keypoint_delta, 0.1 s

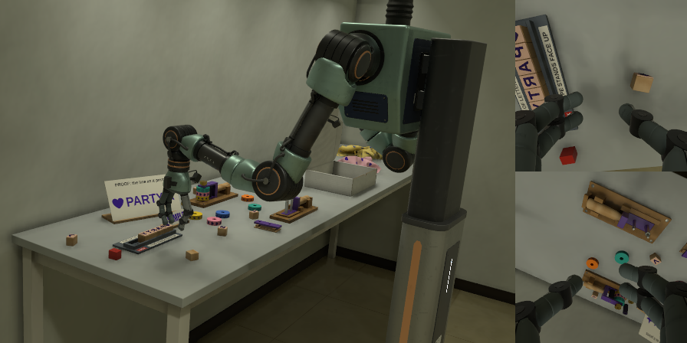R 187 325 1928, -30 91 30, -14 27 -95, 38, tips 0 -28 146, 12 27 147, -12 27 147. L -188 494 1469, -2 100 1, 74 2 -68, 38, tips 0 28 145, 12 -27 146, -12 -27 146. Base. Camera 1346, 2 22 97, 100 -8 0

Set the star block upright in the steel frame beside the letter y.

R500500500500499504499501496t500500500i500500500m500500500 L544506481490499492520502505t500500500i500500500m500500500 B500500500
